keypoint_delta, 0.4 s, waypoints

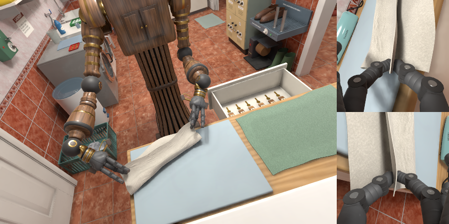R -358 693 357, 75 62 -23, 40 -71 -59, 0, tips 0 -5 145, 23 78 145, 0 8 148, -23 84 143. L -48 704 562, -38 43 -82, -37 74 56, 0, tips 0 7 146, 23 -77 145, 0 -5 148, -23 -87 141. Camera 934, -17 71 68, 97 23 0

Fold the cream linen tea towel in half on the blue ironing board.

R488516515506490493505489494t500511495i500500500m500480490r500505496 L496514506495496502495496502t500486493i500500500m500520489r500500500
